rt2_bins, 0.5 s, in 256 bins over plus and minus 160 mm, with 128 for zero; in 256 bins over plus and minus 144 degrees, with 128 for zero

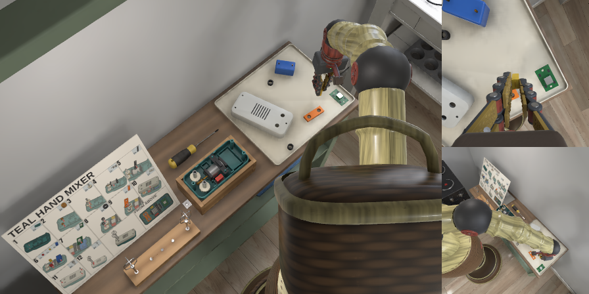R 639 -236 79, 1 -1 -100, -12 -99 1, 12. Base. Camera -38 339 1439, 39 -13 -91, -33 -94 -1

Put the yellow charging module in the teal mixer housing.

0 110 187 188 128 128 118 238 128 128 128
